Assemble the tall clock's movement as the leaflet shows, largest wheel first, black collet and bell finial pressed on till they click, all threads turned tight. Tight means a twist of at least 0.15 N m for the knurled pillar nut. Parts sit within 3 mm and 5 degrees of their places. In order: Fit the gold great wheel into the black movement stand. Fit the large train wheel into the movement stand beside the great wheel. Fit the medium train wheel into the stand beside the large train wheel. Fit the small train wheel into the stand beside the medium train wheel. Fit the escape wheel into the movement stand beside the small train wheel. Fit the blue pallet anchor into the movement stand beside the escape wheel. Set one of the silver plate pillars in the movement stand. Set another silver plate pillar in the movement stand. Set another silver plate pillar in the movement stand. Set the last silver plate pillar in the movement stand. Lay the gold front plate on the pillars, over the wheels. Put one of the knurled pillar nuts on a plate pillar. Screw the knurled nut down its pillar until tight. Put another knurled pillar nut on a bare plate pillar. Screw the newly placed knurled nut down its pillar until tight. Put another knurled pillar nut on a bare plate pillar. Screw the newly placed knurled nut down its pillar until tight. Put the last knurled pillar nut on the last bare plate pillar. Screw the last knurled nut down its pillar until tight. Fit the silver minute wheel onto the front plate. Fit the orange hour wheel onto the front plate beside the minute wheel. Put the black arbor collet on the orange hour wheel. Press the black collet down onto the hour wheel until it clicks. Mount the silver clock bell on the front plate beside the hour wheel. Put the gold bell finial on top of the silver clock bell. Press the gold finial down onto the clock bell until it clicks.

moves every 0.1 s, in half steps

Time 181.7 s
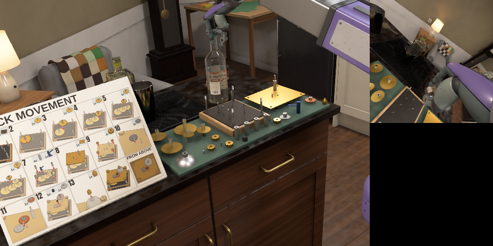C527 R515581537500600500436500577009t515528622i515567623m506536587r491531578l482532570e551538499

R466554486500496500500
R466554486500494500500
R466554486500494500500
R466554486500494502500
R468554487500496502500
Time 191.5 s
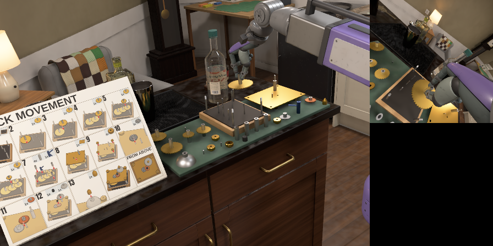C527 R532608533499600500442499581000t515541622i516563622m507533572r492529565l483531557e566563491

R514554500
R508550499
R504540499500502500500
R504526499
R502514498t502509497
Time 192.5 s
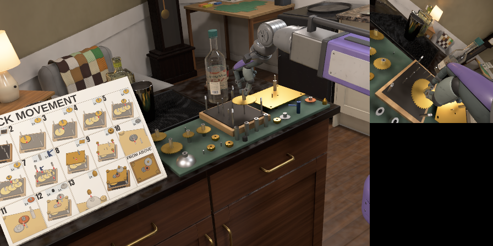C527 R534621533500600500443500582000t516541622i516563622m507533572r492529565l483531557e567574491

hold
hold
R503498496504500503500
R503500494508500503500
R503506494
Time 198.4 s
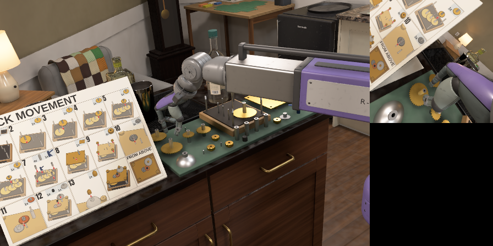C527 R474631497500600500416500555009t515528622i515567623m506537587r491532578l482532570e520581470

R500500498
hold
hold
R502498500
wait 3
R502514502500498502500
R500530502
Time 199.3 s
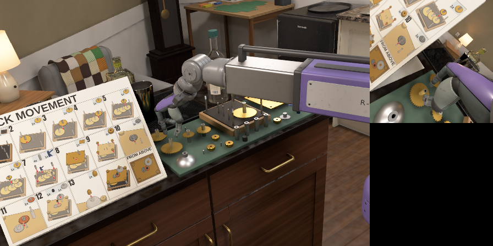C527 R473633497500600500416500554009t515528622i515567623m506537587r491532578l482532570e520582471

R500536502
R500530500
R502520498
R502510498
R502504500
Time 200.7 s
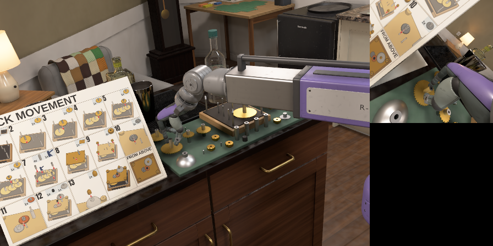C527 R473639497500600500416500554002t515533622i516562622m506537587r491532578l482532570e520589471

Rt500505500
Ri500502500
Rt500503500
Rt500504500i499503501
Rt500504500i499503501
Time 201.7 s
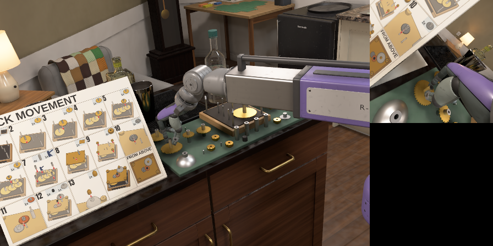C527 R473639497500600500416500554000t515538622i516564622m506537587r491532578l482532570e520589471

Rt500509497i500496499m500499498r500499498l501500499
Rt501511497i501494499m500498496r500499496l501499496
Rm500498496
Rm500498496r500499496l501499496
Rm500498496r500499496l501500496
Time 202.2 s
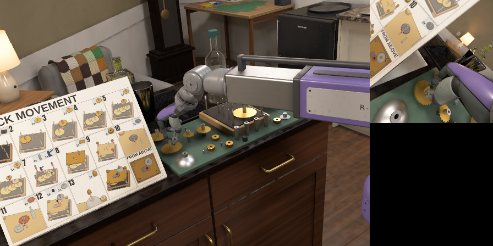C527 R473639497500600500416500554000t516541622i516563622m506536584r491530574l483531565e520589471

Rm500498496r500499496l501500496
Rm501498496r500499496l501500496
Rm501498496r500499496l501500496
Rm500498496r500499496
R505494497m500498496r500499496l500500498
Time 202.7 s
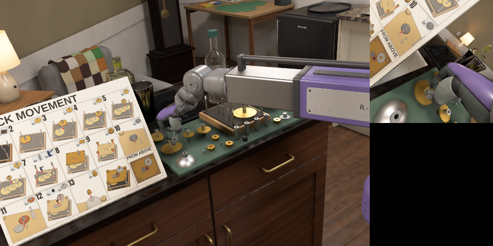C527 R473639497500600500416500554000t516541622i516563622m506535582r492529568l484531559e520589471

R507490495
R507476497t500511496i501493498m501499496r500500497
R504462499
R506450503
R511444508498502500500t500510497m500499496r500501498
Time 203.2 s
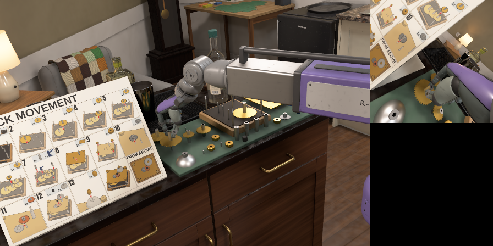C527 R474631497500600500416500554000t516542622i516563622m507535580r492528566l483531558e521583471

R525434520498504500500
R539426533500508500500
R554422543500508500500i501492499m500499496r500500498
R563428551500510500500
R571446560500514500500
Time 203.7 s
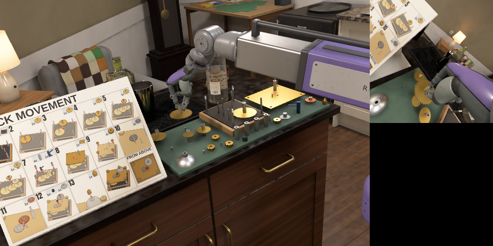C527 R486614507499600499420500560000t516542623i516563622m506535577r492529565l483531557e529569477

R578464566500518498500m500499496
R582482570500518498500
R584494571500518498500
R586498571500518500500t500510496m501499497
R586498571500520500500
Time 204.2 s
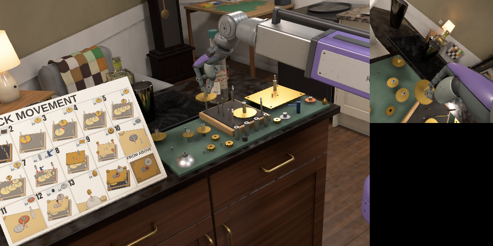C527 R506611525500600499430501572000t515542623i516563622m507534573r492529565l483531557e544565488

R586498571502520500500
R580498568502518498500
R569498558500516498500
R554500543500514498500
R536500528
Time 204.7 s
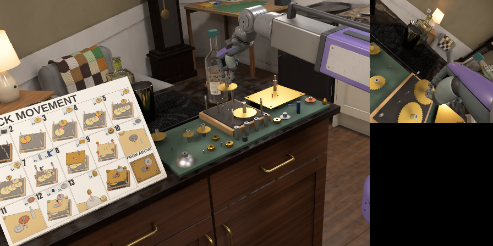C527 R523612539500600499441501581000t515542623i516563622m507534573r492529565l483531557e556565499

R524500516
R515500509
R510500504
hold
R504498501
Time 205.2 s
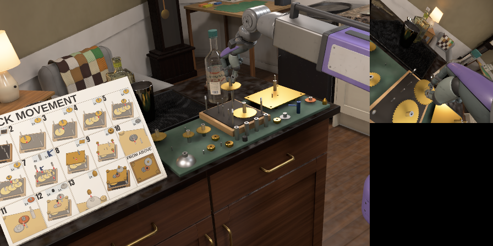C527 R525612541500600499441501581000t515542623i516563622m507534573r492529565l483531557e558566501

hold
hold
R502498498
hold
hold
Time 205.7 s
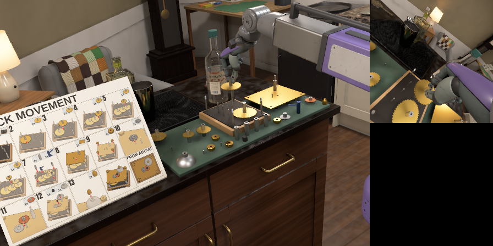C527 R525612542500600499441501581000t515542623i516563622m507534573r492529565l483531557e558566501

hold
R503498496500502502500
R505500495499502504500
R505506495499500504500t501511496i500493499m500499498
R505510497
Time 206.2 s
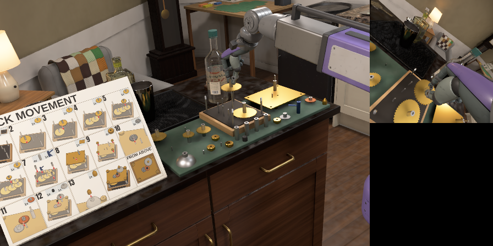C527 R525614541499600499442500581000t515542623i516563622m507533573r492529565l483531557e559567500

R502508498
R502504498
R502502498
hold
hold
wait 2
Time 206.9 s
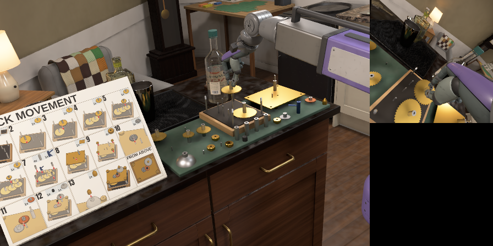C527 R525615541498600499442500581000t515542623i516563622m507533572r492529565l483531557e559569500

R502514498
R502530498
R502542498
R502544498
R502544498
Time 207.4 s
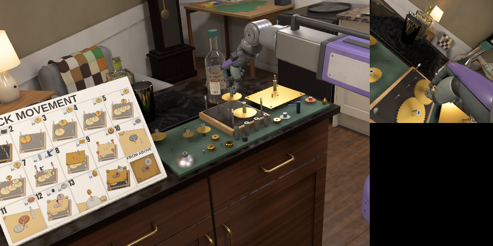C527 R525623541498600499442500581000t515542623i516563622m507533572r492529565l483531557e559575500

R502546498
R502542500
R502534498
R502518498
hold
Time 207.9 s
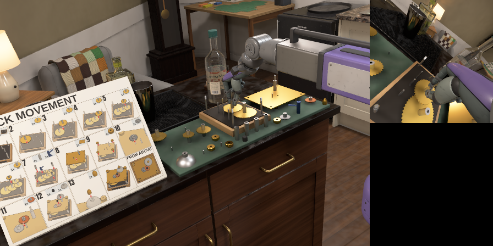C527 R525633541498600499442500581000t515542623i516563622m507533572r492529565l483531557e559583500

hold
Rt501508496i501495499m500499499
Rt500503499i500498500m500500499r500500499
Rt500499500i500499500m500501500r500500501
Ri499500500m500501500r499500500
Rt500499500i500501500m500499500r500500499
Rt500499500m500499500r500500499
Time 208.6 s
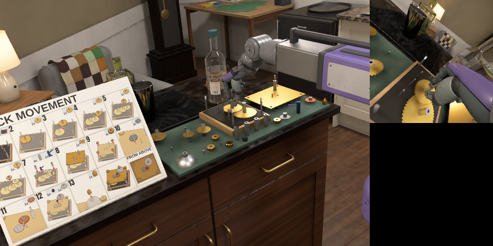C527 R525633541498600499442500581000t515540623i515565623m507533572r492529566l483531558e559583500

Rt500497500i499503500
Rt500492499i500506500m500501503r500500503l500500502
R502496498t500490499l500499506
Ri500502500m500500507r499502509l500500508
Ri500499500m500501506l500500505
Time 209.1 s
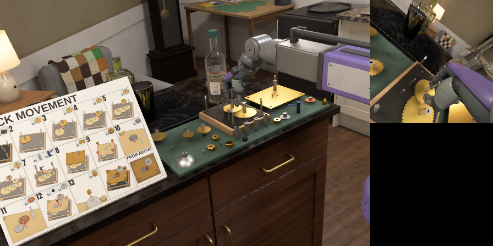C527 R525633541498600499442500581007t515530622i515570623m507534578r492530573l483530564e559583500

Ri500498500r499502506l500501503
Ri500498500m500501503l500501502
Ri500497500m499502506r500501502l499502506
hold
Rm500501504r500500501l500501502
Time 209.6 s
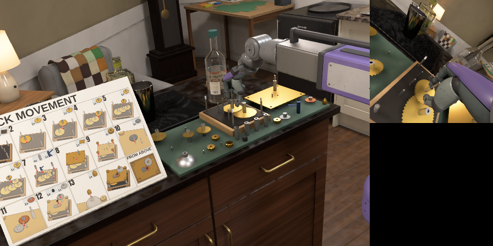C527 R525633541498600499442500581007t515529622i515566623m506536586r491532578l482532570e559583500

Rl500500501
R502488500
R502470500
R487456492500498500500t500499500i500501500
R459452479500492500500
R428462468500488500500
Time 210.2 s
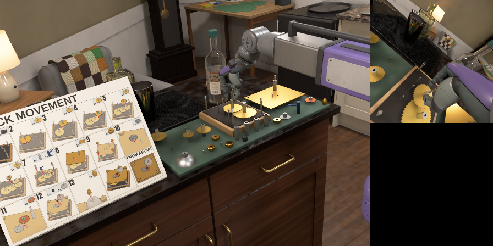C527 R521626539499600499440500580008t515529622i515567623m506536587r491531578l482532570e556577499

R411480461500486500500
R403492460500486500500
R400498457500484500500
R400498457502484500500
R400498455502484500500
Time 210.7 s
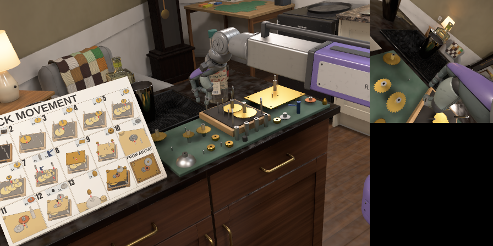C527 R497623529500600499430500572008t515528622i515567623m506536587r491531578l482532570e536575494

R402496455500484502500
R402496457500484502500
R405502460500486502500
R413510461502486500500
R428518468502488500500
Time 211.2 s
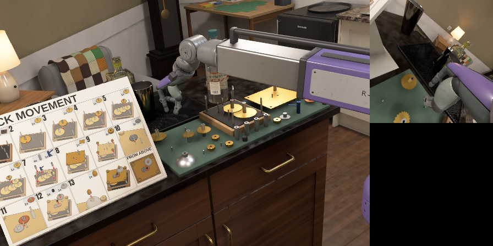C527 R472624519500600500422500562008t515528622i515567623m506536587r491531578l482532570e516576489

R443524474500492502500
R461524481500496502500
R478518488500498502500
R487512492
R495506495
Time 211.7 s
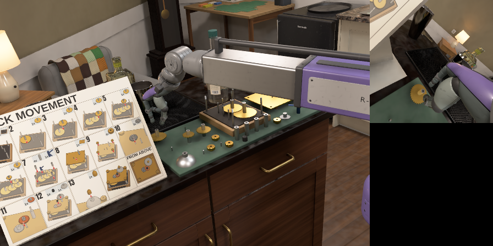C527 R462630515500600500419500559008t515528622i515567623m506536587r491531578l482532570e507580486

R498502498500498500500
hold
R502500498
hold
hold
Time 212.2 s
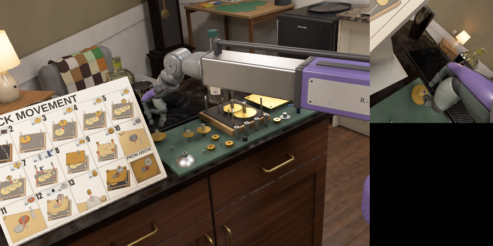C527 R461631514500600500418500558008t515528622i515567623m506536587r491531578l482532570e507581486

hold
R502514500
R502530498
R502536498
R502528498
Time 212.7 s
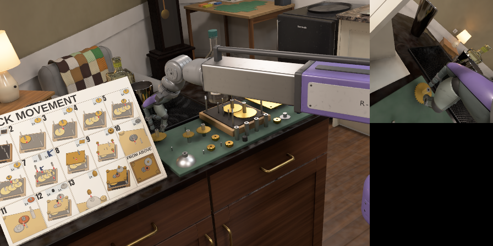C527 R461636514500600500418500558008t515528622i515567623m506536587r491531578l482532570e507586486

R502516498
R502510498
hold
R502500498
hold
hold
R502498500
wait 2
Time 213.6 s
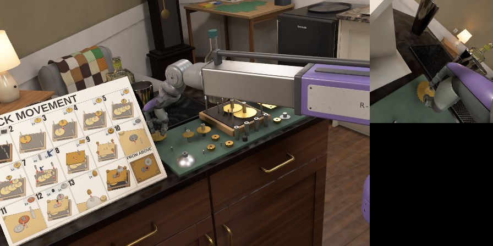C527 R461639514500600500419500558008t515528622i515567623m506536587r491531578l482532570e507588486

hold
Rt500503500i500496499
Rt500505500i500494499
Ri500497500
Rt500504500i500501500
Rt500504500i500501500
Rt500504500i500497499
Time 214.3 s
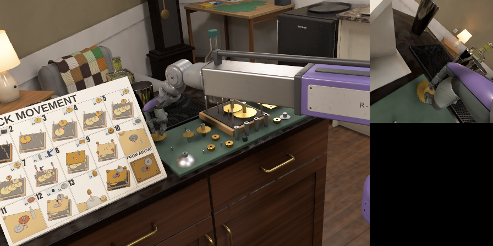C527 R461639514500600500418500558000t515535622i516564622m506536587r491531578l482532570e507588486

Rt500504500i500498500
Rt500504500i500502500
Rt500504500
Rt500504500i499505501
Rt500504500
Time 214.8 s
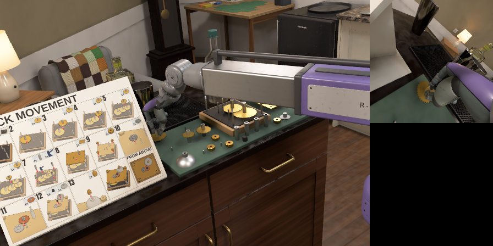C527 R461639514500600500419500558000t515539622i515565623m506537587r491531578l482532570e507588486

Rt500505499
Rt500504498i501493499m500499499r500500499l501500500
Rt501508496i502488498m500498496r500499496l501499497
Rl502499496
Rt501508497i501493499m500498496r500499496
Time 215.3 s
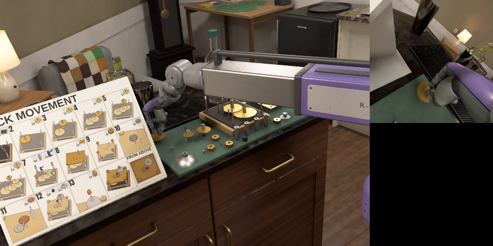C527 R461639514500600500419500558000t516540622i516562622m506536585r491531576l482531567e507588486

Rm500498496r500499496l502500496
Rt500509497m500498496r500499496l501500496
Rm500498496r500499496l501499496
Rm500498496r500499496l501499496
Rm500499496r500499496
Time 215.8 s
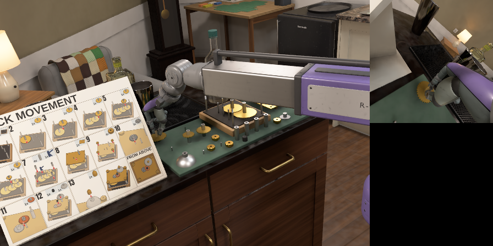C527 R461639514500600500419500558000t516540622i516562622m506534582r492529571l484530561e507588486

Rm501499496r500499496
R504494499m501499496r500499496l500501499
R504490499m500499496r500500496
R504474499
R504460499m500499496
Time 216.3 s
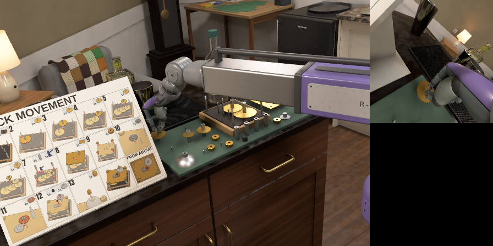C527 R462636514500600500419500558000t515540622i516562622m506534577r492529566l483531558e507587486

R510446502500502500500t501510497m501499496r500500497
R517440507500504500500
R535432520500508500500m500499496l501500500
R556432531500514500500
R574444545500522500500
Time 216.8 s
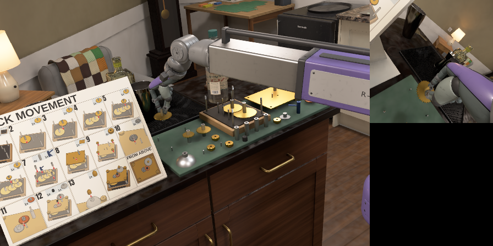C527 R470621519500600500423500564000t515540622i516562622m507533572r492528565l483531557e512574488

R587462551500530500500
R594482556500534500500
R598494557500536500500
R600498559500536500500
R602498559500536498500
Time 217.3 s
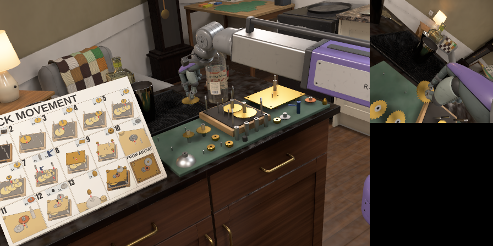C527 R493618533499600499445500584000t515541622i516562622m507533572r492528565l483531557e529571494

R601498561500536498500
R598500559500536498500
R585502551502532498500
R570506540502526498500
R548508526500518500500
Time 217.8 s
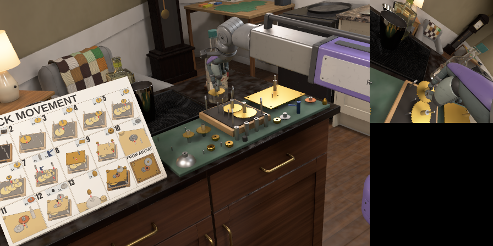C527 R514619546500600500469500595000t515541622i516562622m507533572r492528565l483531557e542571501

R530510517
R517506509
R510504504502502498500t502509496r500501498l500500501
hold
R502500498
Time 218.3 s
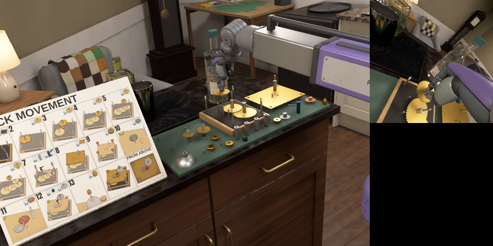C527 R517621548500600500472500596000t516541622i516562622m507532572r492529565l483531557e544573503

hold
R504498499
hold
hold
hold
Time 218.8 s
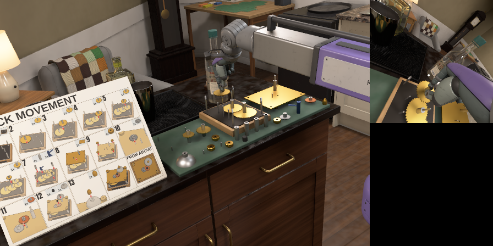C527 R517621548500600500472500596000t516541622i516562622m507532571r492529564l483531557e544573503

R504498499502500502500
R504500499504500503500
R504506499504500503500
R502510498
R502510498
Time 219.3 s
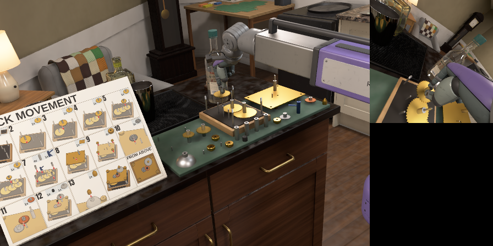C527 R517623548499600502472498596000t516541622i516562622m507532571r492529564l483531557e545575502

R502506498
R504502499
R504500499
hold
hold
hold
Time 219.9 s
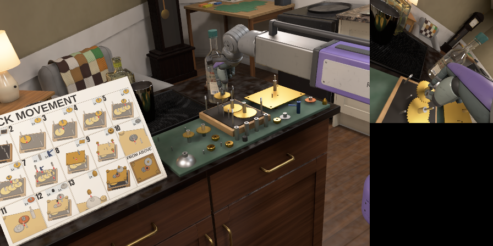C527 R517624548499600502472498596000t516541622i516562622m507532571r492529564l483531557e545576502

R502514498
R502532498
R502540498
R502536498
R502522498
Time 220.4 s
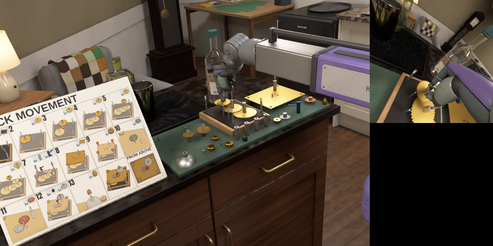C527 R517631548499600502472498596000t516541622i516562622m507532571r492529564l483531557e545582502

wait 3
Rt500507497i500495499
Rt500502499i500498500r500500499
Rt500499500i500501500r500500499l500500499
R502496498r499500500l499500500
Rt500499500i500501500r499500500l500500501
Ri500501500r500500501l501500501
Rt500497500i499503500r501500500l501500500
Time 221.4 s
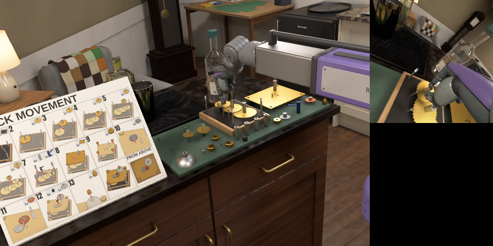C527 R517632548499600502472498596000t516538622i516564623m507532571r492529565l482530558e545583502

Rt500496500i499504501
Rt500495500i500503500m500501503r500500502l500500502
Rt500495500i500501500r499499505l500500506
Rt499496500i500499500m500502510r499501509l500500505
Rt500496500i499500500m500502507r499502508l500501508
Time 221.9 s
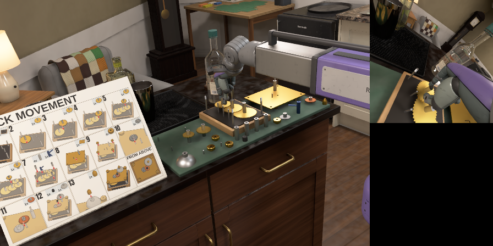C527 R517632548499600502472498596004t515532622i515567623m507534578r492529572l482530563e545583502

Rt500497500i500499500m500503506
Rt500498500m500501503r500501504l500502507
Rm499501506r500501503l500501502
Rl500501502
Rm500501503l500501502
